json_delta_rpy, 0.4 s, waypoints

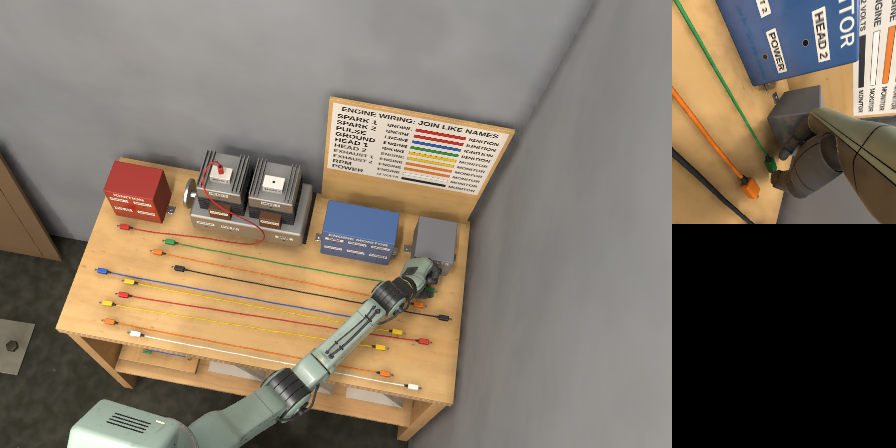R 766 -399 32, 11 -61 -79, 99 14 3, 9, tips 19 36 149, 21 76 150, 8 52 90, -14 48 80. Base. Camera 36 -247 1746, 43 8 -90, 30 -95 6

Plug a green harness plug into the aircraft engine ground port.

{"arm": {"position": {"x": 0.1, "y": 0.8, "z": -16.7}, "rotation": {"roll": 0.4, "pitch": -0.3, "yaw": 0.1}, "thumb": {"thumb_x": 0.0, "thumb_y": -0.3, "thumb_z": 0.0}, "index": {"index_x": -0.8, "index_y": 0.4, "index_z": -0.2}, "middle": {"middle_x": -0.2, "middle_y": 0.1, "middle_z": -0.2}, "ring": {"ring_x": 0.0, "ring_y": 0.1, "ring_z": -0.3}}, "base": {"forward": 0.0, "left": 0.0, "turn_left": 0.1}}
